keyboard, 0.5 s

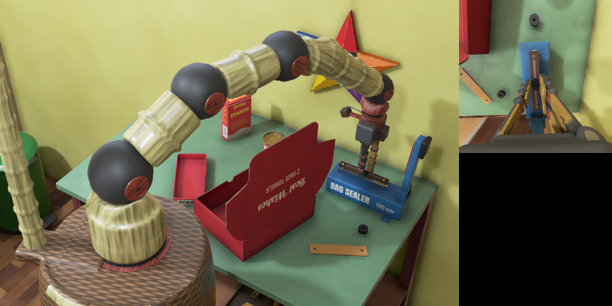R 377 1317 1495, -1 100 0, 55 1 83, 20. Base. Camera 1425, 0 64 77, 100 1 0

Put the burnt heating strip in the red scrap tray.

> a33 r67 w16 i3 q13 l4 x8
